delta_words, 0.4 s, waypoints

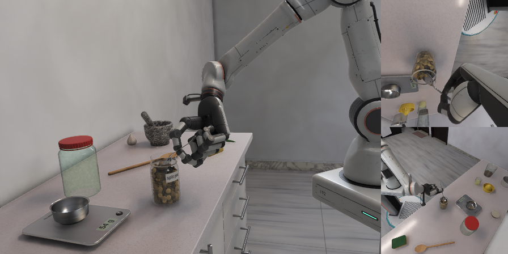R -52 269 866, -66 16 -73, 43 88 -20, 0, tips 26 56 154, 27 73 155, 9 64 89, -15 61 79, -31 59 73. Camera 430, -1 23 97, 100 6 0

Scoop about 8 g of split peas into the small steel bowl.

R right 20 up 5 near 9 tipaway 9 ccw 3 tipleft 10t503514493i502488493m500500500r501500500l501500500
